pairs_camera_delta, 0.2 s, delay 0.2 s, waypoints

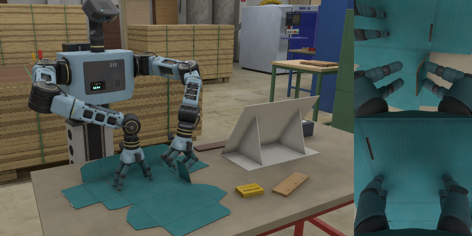R -163 234 1242, 0 96 28, 80 -17 57, 112, tips 19 -66 131, 19 66 131, -19 66 131, -19 -66 131. L 2 198 1252, -18 98 12, 78 7 62, 34, tips 19 25 109, 19 -25 110, -19 -25 109, -19 25 109. Base. Camera 1388, 0 -96 -28

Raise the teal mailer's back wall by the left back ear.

R: position x=-2 y=+14 z=+5 rotation rx=+0.3 ry=-0.6 rz=-0.3 grip=-10 thumb thumb_x=+0 thumb_y=+7 thumb_z=+1 index index_x=+0 index_y=-7 index_z=+2 middle middle_x=+0 middle_y=-6 middle_z=+1 ring ring_x=+0 ring_y=+8 ring_z=+3 | L: position x=+13 y=-4 z=+22 rotation rx=+4.9 ry=+2.4 rz=-9.7 grip=-1 thumb thumb_x=+0 thumb_y=+0 thumb_z=+1 index index_x=+0 index_y=+0 index_z=+0 middle middle_x=+0 middle_y=+0 middle_z=+0 ring ring_x=+0 ring_y=+0 ring_z=+0 | base forward=+0 left=+0 turn_left=+0.0
